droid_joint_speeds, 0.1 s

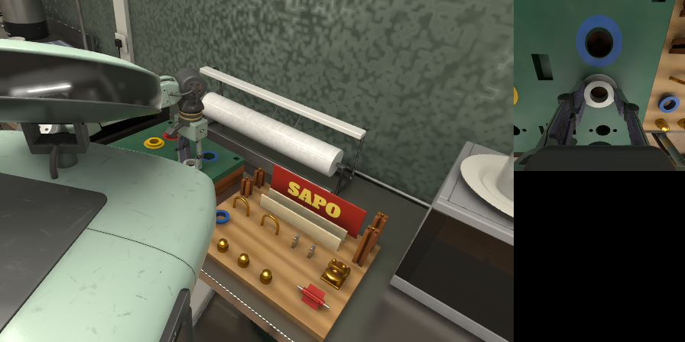R joints -59 107 70 108 -113 -103 -27, 658 8 106, 0 0 -100, -47 -88 0, 47. Torso joints 617. Base. Camera -147 -266 704, 80 7 -59, 16 -98 11

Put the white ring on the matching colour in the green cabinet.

[0.01, -0.03, 0.04, 0.01, 0.04, 0.02, 0.00, 0.69, -0.001, 0.000, 0.000, 0.00]
